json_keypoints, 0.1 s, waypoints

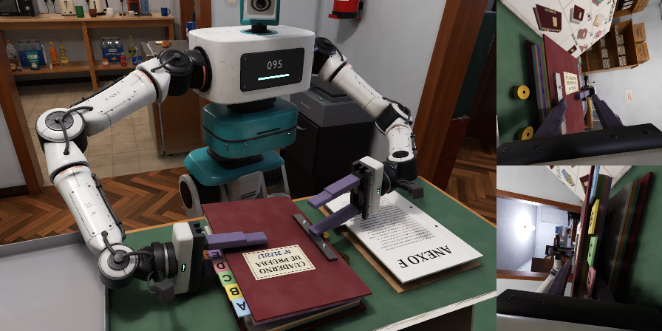R 468 -254 58, 20 97 -13, -3 -13 -99, 40. L 494 -132 107, 0 -99 -17, 0 -17 99, 63. Base. Camera 907 -564 536, -74 48 -48, 53 85 2
{"right": {"points": [444.1, -370.8, 74.2, 468.7, -250.4, 88.1, 467.2, -258.3, 28.4]}, "left": {"points": [494.4, -13.3, 127.0, 494.0, -138.6, 147.6, 494.3, -124.4, 65.6]}, "base": [0.0, 0.0, 0.000]}

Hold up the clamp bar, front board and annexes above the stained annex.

{"right": {"points": [446.0, -366.4, 80.1, 469.8, -245.9, 93.2, 468.7, -253.6, 35.1]}, "left": {"points": [493.4, -15.7, 121.0, 491.9, -141.0, 142.6, 492.1, -127.0, 59.3]}}
